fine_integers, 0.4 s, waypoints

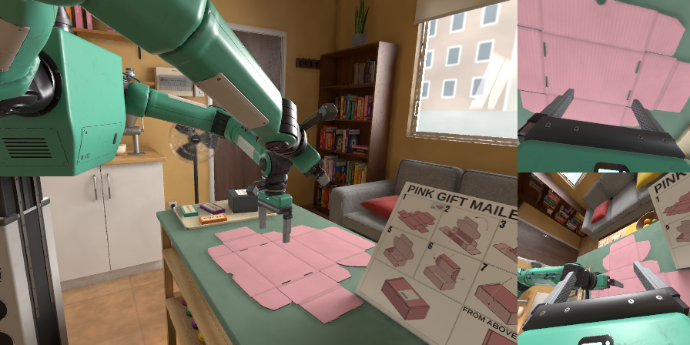R 644 -122 316, 46 76 -46, 52 -65 -56, 110. L 594 46 77, 0 0 -100, -48 88 0, 110. Base. Camera 476 -792 436, 8 98 -21, 100 -8 1
64389,-12197,31606,-21368,-3765,-8701,11000,59359,4644,7744,-7771,30425,7,11000,0,0,0

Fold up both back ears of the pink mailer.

71448,-16036,30331,-19574,8921,-7237,11000,59341,4636,7752,-7773,30426,7,11000,-3,-1,-1
